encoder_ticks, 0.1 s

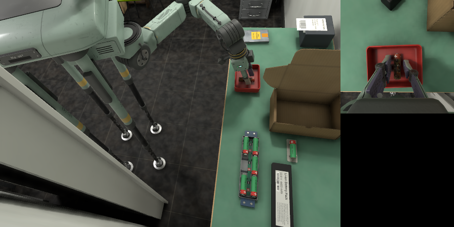R joints -48 87 75 126 -79 -93 -58, 673 -117 31, 32 -11 -94, -32 -95 0, 30. Torso joints 584. Base. Camera 405 -679 813, -8 50 -86, 98 -12 -17
1499,3042,2906,3487,1144,992,1393,30,584,0,0,2048

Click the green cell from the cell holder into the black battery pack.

1499,3042,2905,3487,1143,992,1393,32,584,0,0,2048
